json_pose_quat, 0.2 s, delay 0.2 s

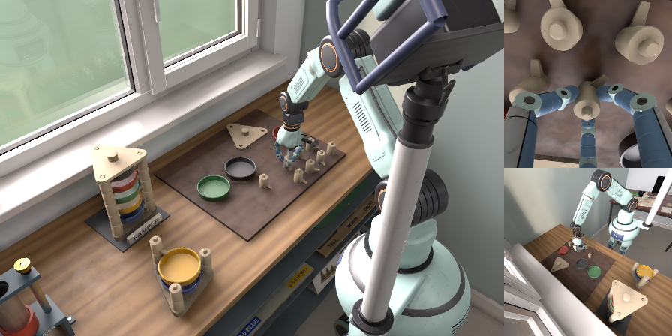R 484 -204 44, 1 -1 -100, 32 95 -1, 24, tips 0 -21 146, 17 10 146, -17 10 146. Base. Camera -195 761 1041, 50 -56 -66, -74 -67 2
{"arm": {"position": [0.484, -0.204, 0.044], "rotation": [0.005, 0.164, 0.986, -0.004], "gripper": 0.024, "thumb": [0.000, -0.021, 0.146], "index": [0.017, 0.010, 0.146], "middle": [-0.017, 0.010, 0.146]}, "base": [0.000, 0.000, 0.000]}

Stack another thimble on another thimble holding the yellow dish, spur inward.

{"arm": {"position": [0.484, -0.204, 0.055], "gripper": 0.008, "thumb": [0.000, 0.000, 0.134], "index": [-0.011, -0.006, 0.127], "middle": [0.010, -0.006, 0.128]}}
